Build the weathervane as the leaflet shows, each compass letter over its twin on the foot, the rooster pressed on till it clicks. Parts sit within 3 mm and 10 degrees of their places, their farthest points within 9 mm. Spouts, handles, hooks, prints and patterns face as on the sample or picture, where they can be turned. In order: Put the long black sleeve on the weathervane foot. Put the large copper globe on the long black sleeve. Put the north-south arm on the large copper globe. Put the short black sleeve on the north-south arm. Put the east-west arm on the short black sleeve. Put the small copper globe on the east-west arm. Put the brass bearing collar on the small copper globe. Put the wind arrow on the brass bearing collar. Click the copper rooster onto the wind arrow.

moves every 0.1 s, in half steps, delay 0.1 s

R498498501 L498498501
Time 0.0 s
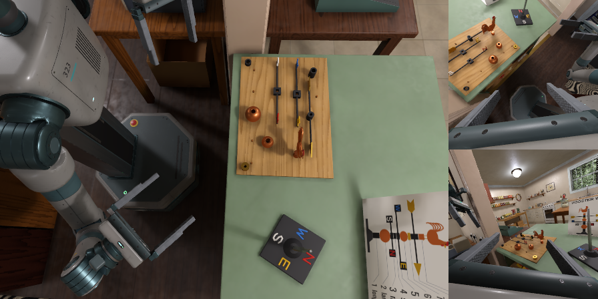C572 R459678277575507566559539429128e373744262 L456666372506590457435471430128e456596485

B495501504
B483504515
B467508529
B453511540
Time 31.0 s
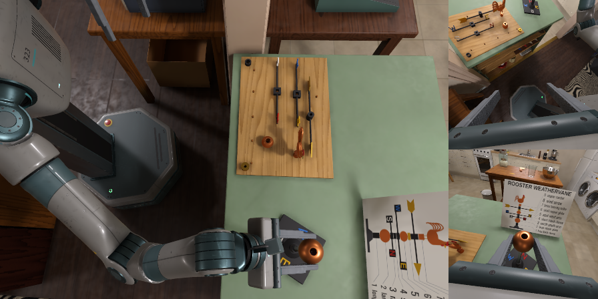C572 R540679244578563498498500400053e426694239 L423666394513590459448471420128e403596505

R498564502
R496558503
R496564501
R496580501e473546516
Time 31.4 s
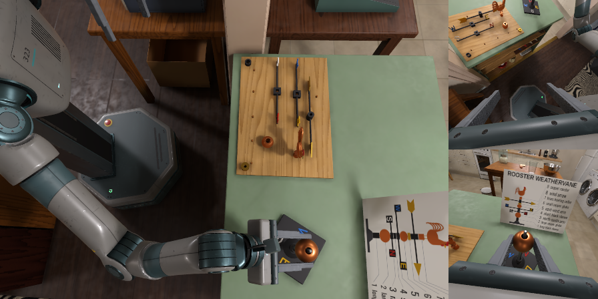C572 R540691244578563498498500400053e422701241 L423666393513590459448471420128e403595505

R498602500
R498612502
R496604503
R496584501
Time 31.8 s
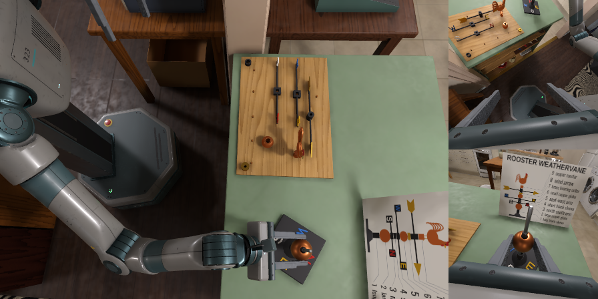C572 R540711244578563498498500400053e414711244 L423666393513590459448471420128e403596505

R496554503
R498530500
R498512502
hold
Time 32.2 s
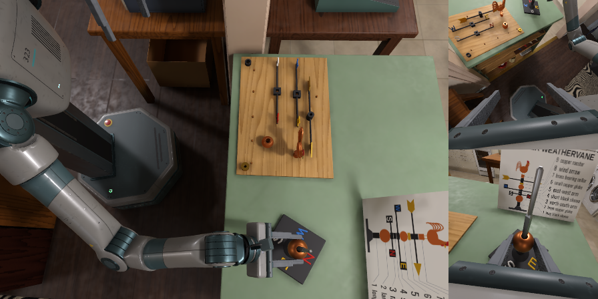C572 R540719244578563498498500400053e411714245 L423666393513590459448471420128e403596505

hold
R496498501
hold
R496496501500500500516
hold
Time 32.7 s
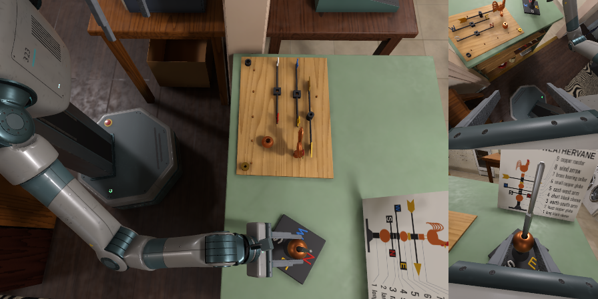C572 R540719244578563498498500400053e411715245 L423666393513590459448471420128e403596505

hold
R498498502
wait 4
R498496502
hold
hold
R488490502
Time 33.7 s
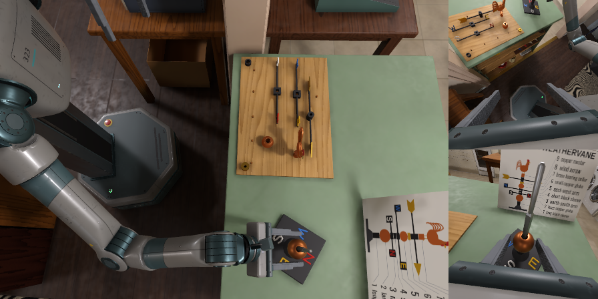C572 R540719244578563498498500400069e411715245 L423666393513590459448471420128e403596505

R476480505
R456462507
R438450516500500500478e475502487
R428442537
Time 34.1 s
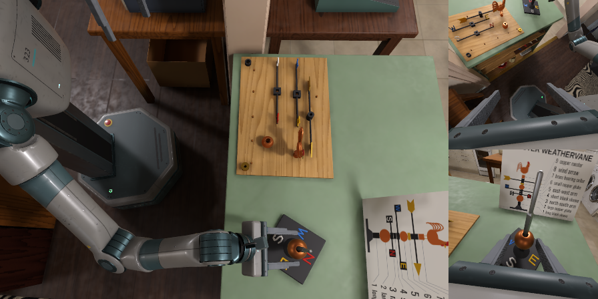C572 R535716245578563498498500400064e409715244 L423666393513590459448471420128e403596505

R429448563500500500500
R447464594
R468484614
R487500629500500500500
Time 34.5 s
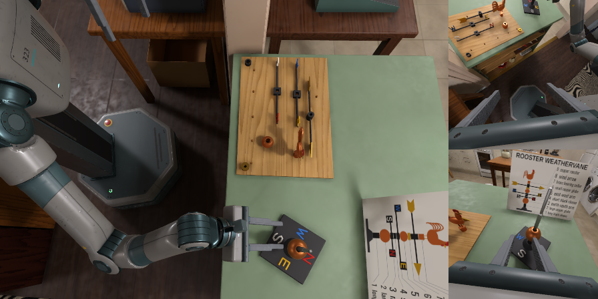C572 R524708259578563498497500400047e406717245 L423666393513590459448471420128e403596505

R496508633e541534571
R500510635500502500500
R500510635
R500510635
